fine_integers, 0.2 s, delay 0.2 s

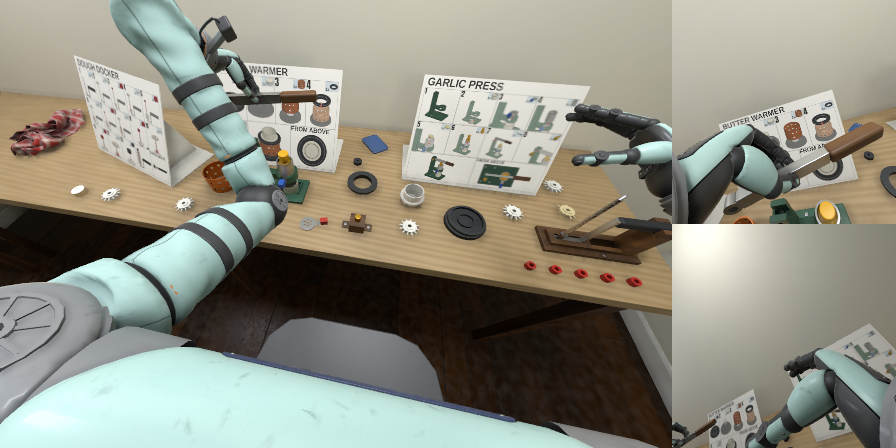R 410 -262 1270, 26 96 -9, 96 -25 11, 81, tips 13 -10 103, 18 89 104, 3 90 105. L 546 279 1208, 14 -39 -91, -94 -34 0, 7, tips 12 -29 104, 17 -48 105, 3 -49 105. Base. Camera 86 11 1456, 55 11 -83, 19 -98 -1
41026,-26209,126959,-14356,-12308,-14221,8060,1260,-1034,10330,1783,8898,10428,338,8962,10528,54628,27924,120837,23350,-16341,5141,664,1166,-2942,10420,1708,-4795,10507,322,-4937,10455,0,0,0

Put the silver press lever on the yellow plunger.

41003,-26151,126984,-14363,-12311,-14210,8060,1258,-1031,10331,1785,8896,10429,337,8961,10529,55142,26766,114240,20513,-19123,4580,0,1565,-4542,9820,1688,-3726,10091,386,-4397,10255,-6,6,-1
